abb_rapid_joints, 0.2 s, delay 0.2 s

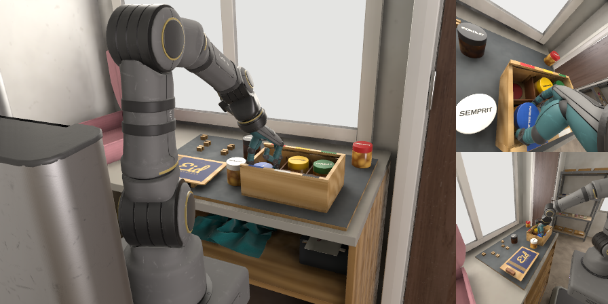R joints -21 -1 -19 124 -27 44 66, 420 -27 68, -15 17 -98, 67 -71 -22, 29, tips 12 11 104, 13 68 105, 5 38 53. Torso joints 471. Base. Camera -398 -376 500, 81 43 -40, 45 -89 -6
MoveAbsJ [-20.5,-1.3,-18.9,124.0,-26.7,43.7,65.8], vmax, fine, tool0;
g_MoveTo 28.8;
Set_thumb [11.7,11.1,104.2];
Set_index [13.4,67.5,105.0];
Set_middle [5.2,37.6,52.5];
Set_torso [471.5];
Set_base [0.0,0.0,0.0];

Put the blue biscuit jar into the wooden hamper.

MoveAbsJ [-20.6,-1.0,-18.8,123.7,-26.5,43.7,65.7], vmax, fine, tool0;
g_MoveTo 32.9;
Set_thumb [11.1,8.6,104.2];
Set_index [13.3,70.0,105.1];
Set_middle [5.2,37.1,53.2];
